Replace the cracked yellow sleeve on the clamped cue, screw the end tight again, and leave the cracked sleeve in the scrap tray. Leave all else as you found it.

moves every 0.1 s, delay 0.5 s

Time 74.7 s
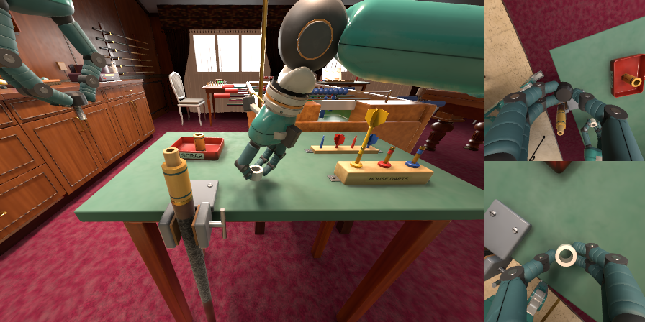C529 R512544325478595524574500567023t500481644i512520646m488521646e597496294 L443508313500600500535500594018t500519644i512483645m488485645e390458263 E492530

R475474478499492500500
R471486474499493500500
R469495472500494500500
R469501472500494499500
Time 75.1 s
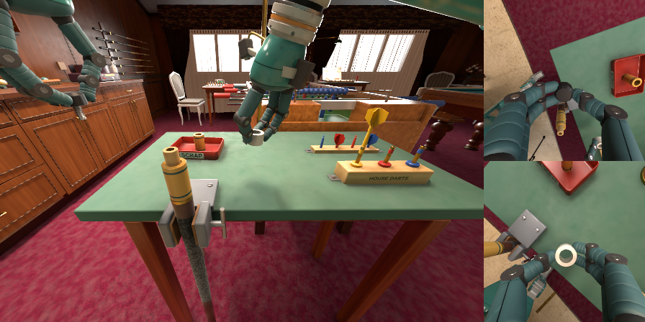C530 R507519321477595521567500574023t500481644i512520646m488521646e593481297 L441505312500600500535500594018t500519644i512483645m488485645e388455262 E492530

R469503472499494499500
R470503473499495500500
R475503478500496500500
R482501484500496500500
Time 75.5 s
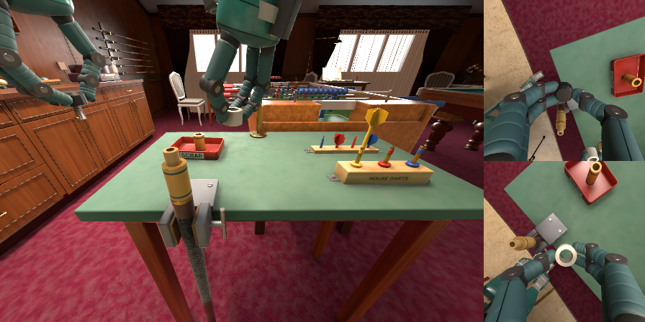C529 R497515312475595518558500581023t500481644i512520646m488521646e584481303 L443508313500600500535500594018t500519644i512483645m488485645e390458263 E492530

R491501491
hold
hold
hold
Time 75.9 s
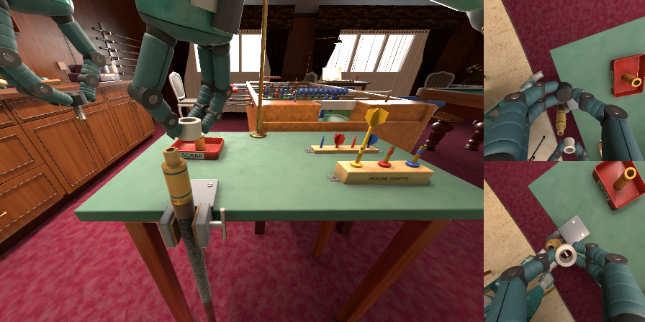C529 R485516301474595516551499586023t500481644i512520646m488521646e570482304 L443508313500600500535500594018t500519644i512483645m488485645e390458263 E492530

hold
R498502500500500498500
R497503500499500496500
R498504500
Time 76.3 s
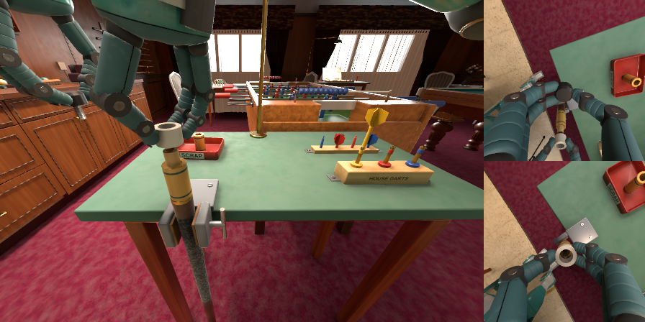C529 R483516298474595515550500587023t500481644i512520646m488521646e568482304 L443508313500600500535500594018t500519644i512483645m488485645e390458263 E492530

R499505499500500499500
R500506500
R500505500
hold
R500501500
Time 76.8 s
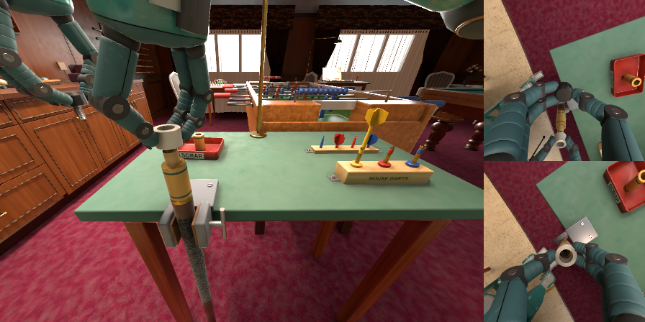C530 R480514297477596514550499587023t500481644i512520646m488521646e563479303 L441505312500600500535500594018t500519644i512483645m488485645e388455262 E492530

hold
hold
R500505500
R500509500501500500500
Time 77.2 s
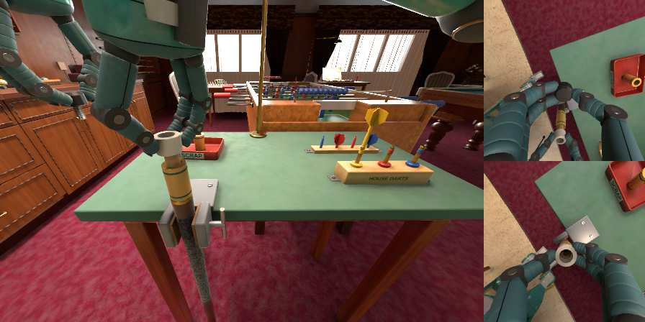C530 R480516297478596515550498587023t500481644i512520646m488521646e563480303 L441505312500600500535500594018t500519644i512483645m488485645e388455262 E492530

R500510500t500508498i500492498m500492498
R500508500e501500500
hold
hold
hold
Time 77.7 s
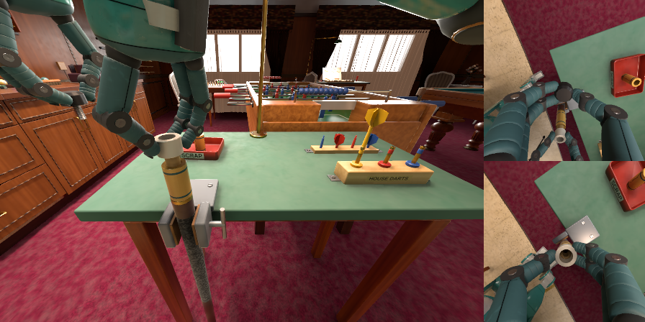C529 R482521298478596515550498587023t500481644i512520646m488521646e566484304 L443508313500600500535500594018t500519644i512483645m488485645e390458263 E492530

R501501500t500505499i500497499m500496499
Rt500500499i500499500m500500501
R500501500t500498500i500502500m500502500
Rt500497500i500503500m500503500
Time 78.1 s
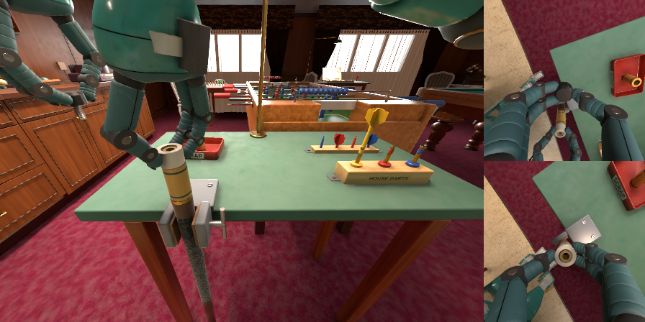C529 R482523298478596515550498587023t500480645i512519646m488520646e566484304 L443508313500600500535500594018t500519644i512483645m488485645e390458263 E492530

Rt500496500i500504500m500504499
Rt500492500i500508500m500508500
Rt500491500i500509500m500509500
Ri500508500
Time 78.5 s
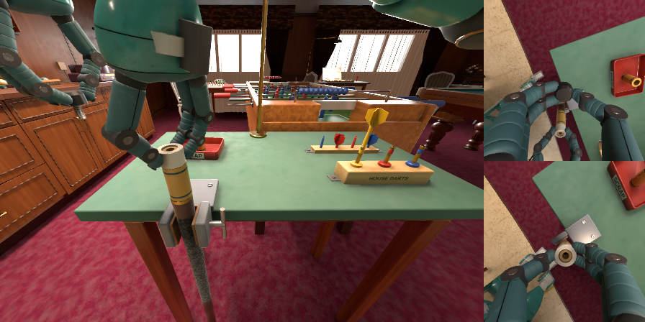C529 R482523298477596515550498587024t500479645i512520646m488521647e566484304 L443508313500600500535500594018t500519644i512483645m488485645e390458263 E492530

Rt500496500
hold
R502494499
R505483498
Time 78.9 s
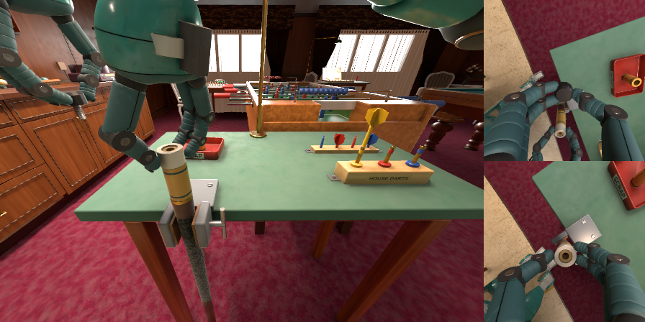C529 R482524298478596515550498587039t500471645i512527646m488528646e566484304 L443508313500600500535500594018t500519644i512483645m488485645e390458263 E492530

R508479498500498502500
R513484500501494505500
R516491504501490508500 L506500498
R516497506501488510500 L517500493
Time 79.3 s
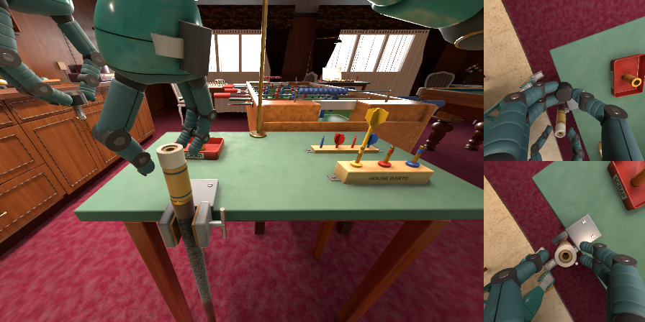C529 R482523298478596515550498587047t500468645i512531646m488531646e566484304 L443508313500600500535500594018t500519644i512483645m488485645e390458263 E492530

R515500507501488511500 L530500488
R516501507501487512500 L540501485
R517502507501487512500 L546501482499500500500
R517502507501487511500 L548500481
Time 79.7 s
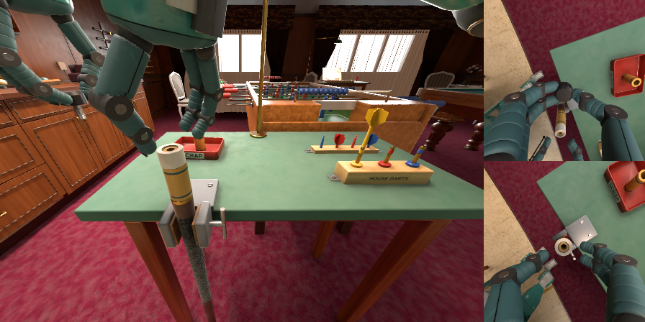C529 R486516298472595515544499590047t500467645i512532646m488532646e575482304 L443508313500600500535500594018t500519644i512483645m488485645e390458263 E492530

R517502507501487511500 L546501482
R516502507501487511500 L542501483
R516502507501487511500 L533504487
R516502507501487512500 L520509492
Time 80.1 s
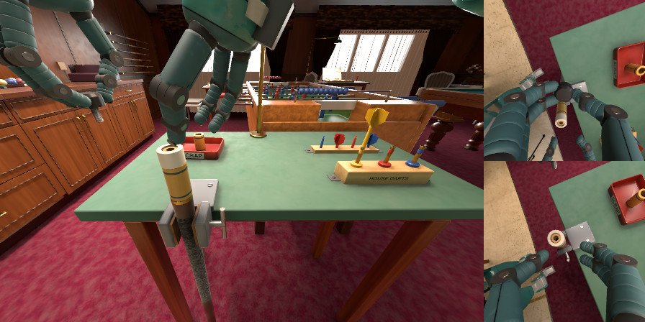C529 R493516301453588509526504596047t500467645i512532646m488532646e593488298 L457508308500600500535500594018t500519644i512483645m488485645e397459270 E492530

R516502508501488512500 L509509497
R516502508501488511500 L503505499
R515502507501487511500
R515502506501488510500
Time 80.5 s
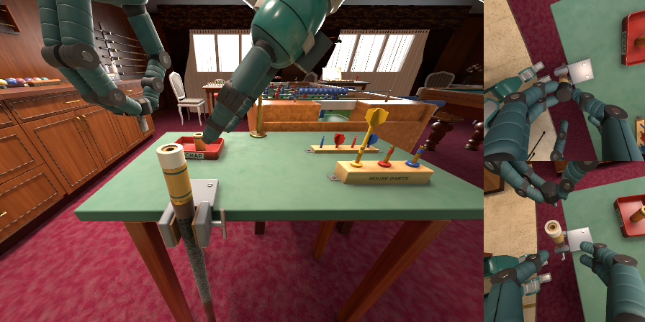C530 R497513302438579499506506600047t500467645i512532646m488532646e605490288 L475506299500600500535500594018t500519644i512483645m488485645e406456277 E492530

R512502505501490509500
R508502504501493507500
R505501502501496504500
hold
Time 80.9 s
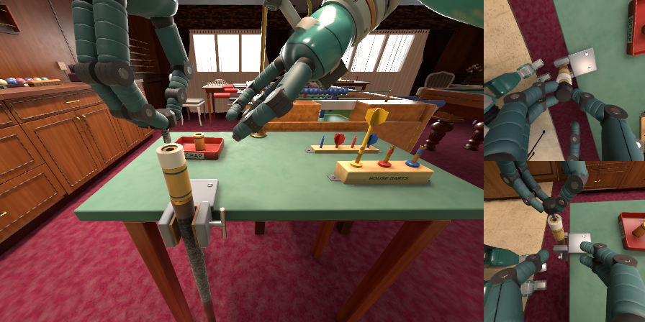C530 R504514305427567487486504599047t500467645i512532646m488532646e612495280 L479509298500600500535500594018t500519644i512483645m488485645e408458278 E492530

hold
hold
hold
hold
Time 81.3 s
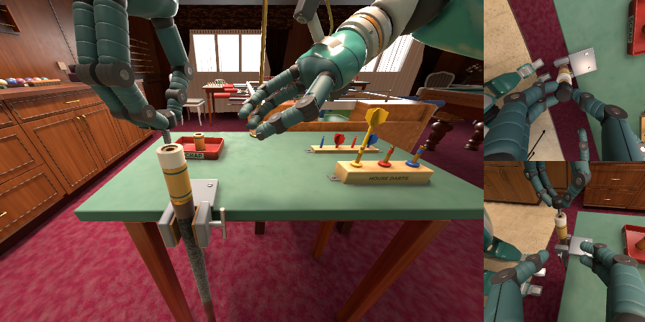C530 R509514307421558478473500596047t500467645i512532646m488532646e614499277 L479509298500600500535500594018t500519644i512483645m488485645e408458278 E492530

L501501500499500500500
L501503500498500501500
L500505500
L500505500
L500505500
L500505500
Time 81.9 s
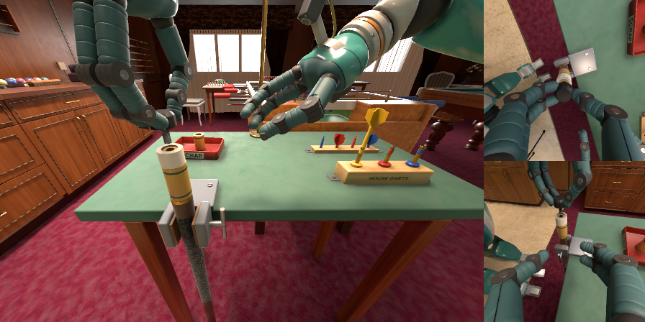C529 R511517308421557477472500596047t500467645i512532646m488532646e616502279 L481512299500600499535501594018t500519644i512483645m488485645e410461279 E492530

hold
hold
hold
L500506500
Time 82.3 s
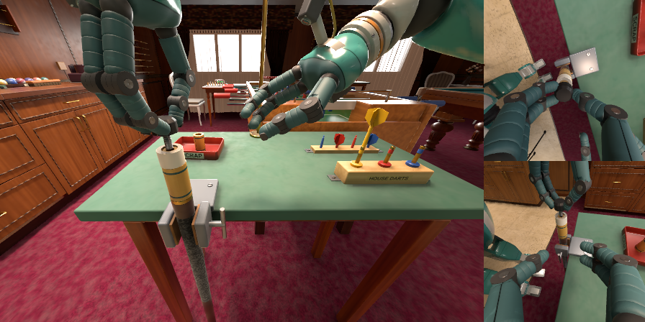C530 R509514307421557478473500596047t500467645i512532646m488532646e614499277 L479511298499600498535502594018t500519644i512483645m488485645e409459278 E492530

L500511500500501500500
L500508500499508500500
L500502500500517500500
L500502500500532499500
L500502500500544499500
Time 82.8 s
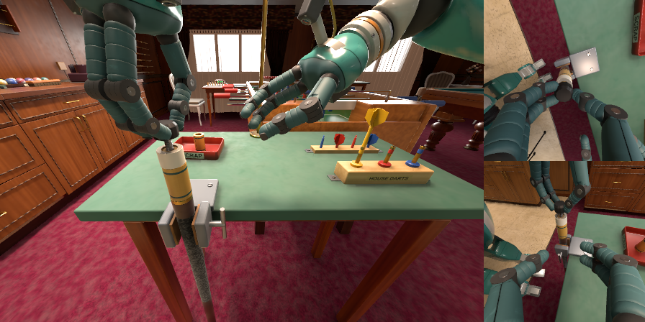C529 R511517308421557477472500596047t500467645i512532646m488532646e616502279 L481515299499600498535502594018t500519644i512484645m488485645e411463280 E492530

L500501500500550499500
L500501500500552499500
L500501501500552499500
L500501501500551499500
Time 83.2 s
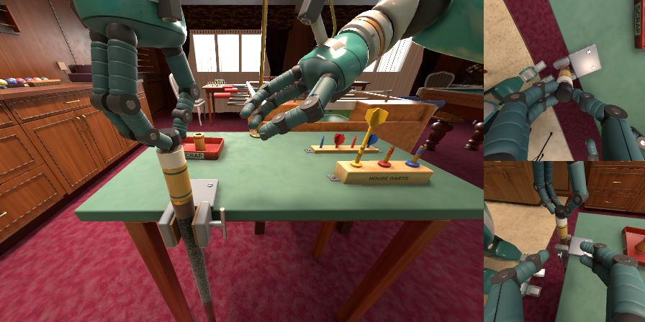C530 R509514307421557478473500596047t500467645i512532646m488532646e614499277 L479515298499600498552502585018t500519644i512484645m488485645e409462278 E492530

L500501501500551499500e500499500
L500501501500551499500
L500501501500551499500
L501501501500552499500
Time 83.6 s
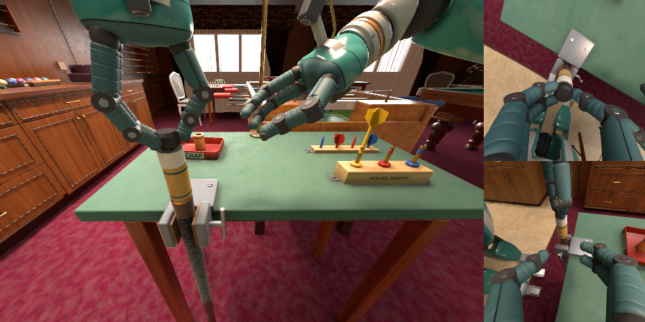C529 R511517308421557477472500596047t500467645i512532646m488532646e616502279 L481518299500600497598501518018t500519644i512484645m488485645e411465280 E492530

L501501501500552499500
L501501501500552498500
L501501501500551498500
L501501501500551499500
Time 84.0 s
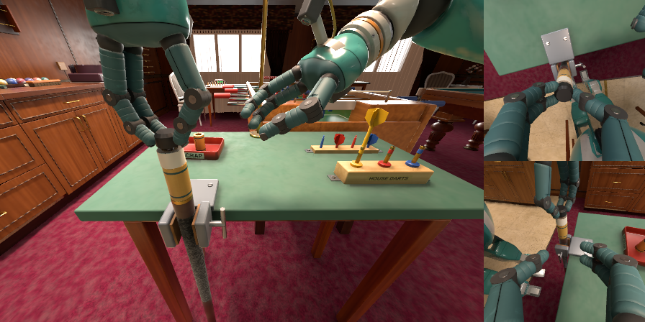C529 R511517308421557477472500596047t500467645i512532646m488532646e616502279 L481518299499600497589499454018t500519645i512484645m488485645e411465280 E492530

L501501501499552499500
L502501501499552499500
L502501501500551499500
L502501500500551499500t500470484i500525487
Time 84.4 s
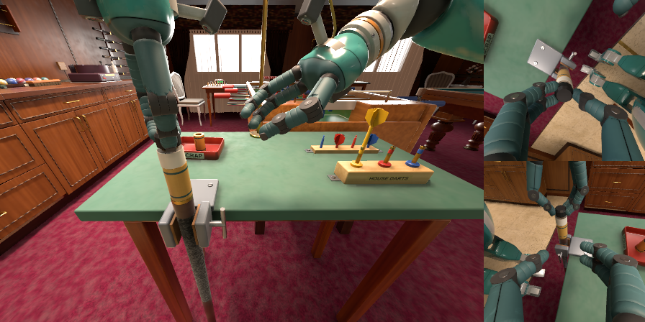C529 R511517308421557477472500596047t500467645i512532646m488532646e616502279 L480518299499600498531498405018t500519645i512484645m488485645e411467280 E492530

L501501500499552499500
L501501500499549499500
L501501500500530499500
L501501500500511499500
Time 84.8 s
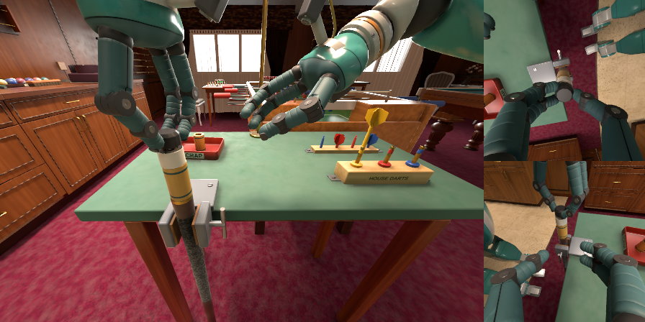C529 R511517308421557477472500596047t500467645i512532646m488532646e616502279 L480518299499600498456497410018t500519645i512484645m488485645e411467280 E492530

hold
hold
L501500500t500476489i500519491m500515494
L501499500500499500500t500492497i500507497m500505498
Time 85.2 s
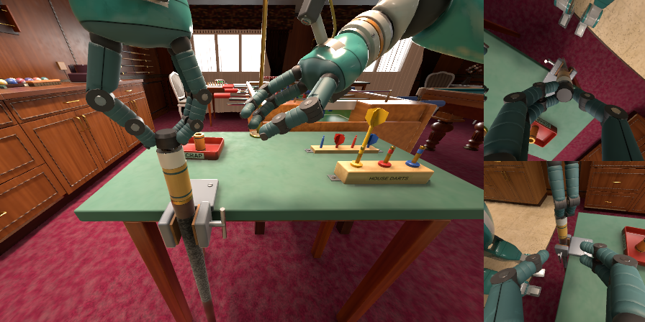C529 R511517308421557477472500596047t500467645i512532646m488532646e616502279 L480518299499600498408498460018t500519645i512484645m488485645e411468280 E492530

L501499500500498500500t500501500i500499500m500499500
L501499500500497500500t500502500i500498500m500498500
L500499500499492500500t500503500i500497500m500497500
L500500499499483500500t500503500i500496500m500496500
L500500499500467501500t500506500i500493501m500491501
